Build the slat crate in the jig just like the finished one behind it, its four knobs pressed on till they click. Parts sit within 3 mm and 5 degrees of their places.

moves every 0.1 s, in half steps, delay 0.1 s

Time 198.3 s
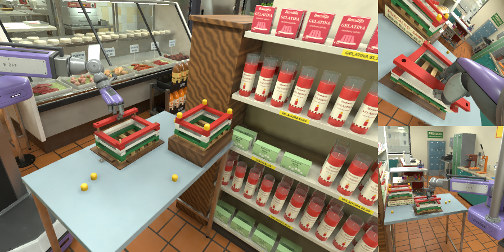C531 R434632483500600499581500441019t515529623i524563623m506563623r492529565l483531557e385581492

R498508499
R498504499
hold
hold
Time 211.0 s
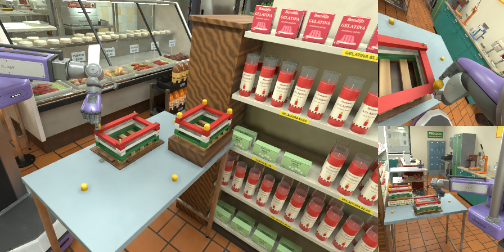C531 R418635462500600500512500401010t515527622i515571623m507533572r492529567l483531558e386583486

R498458487i499501500m500502506r500501503l500500504
R501462475i499499500m499503505r500501503l500500503
R502478469m499501503r500501503l500501502
R503494467i500499500m500501503r500501503l500501502
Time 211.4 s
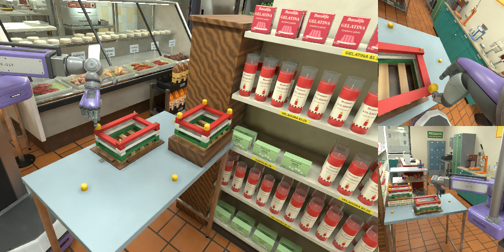C531 R418628460500600500512500401017t515523622i515574623m507535581r492530573l482531565e386578484

R501508475r500501503l500501502
R499514486m500501503r500500503l500501505
R499514495
R498512496l500500503
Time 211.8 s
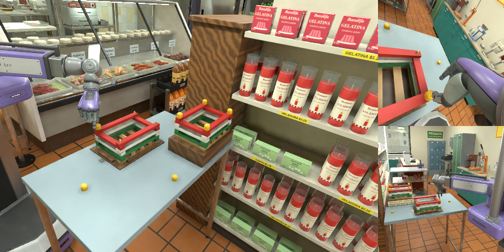C531 R419629456500600500512500401017t515522622i515574623m507536584r492531577l482532568e387578481

R498512496m500500501
R499516497m500500501
R499518497500500500500
R499520497t500500501
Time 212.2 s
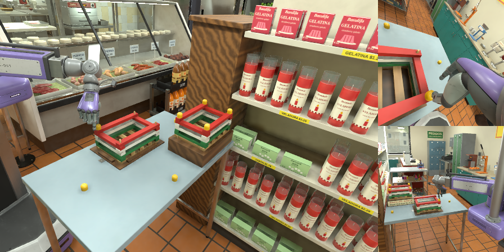C531 R419630456500600500512500401018t515522621i515574623m506536586r492531578l482532571e387579480

R499520497
hold
hold
R499492497496498500500
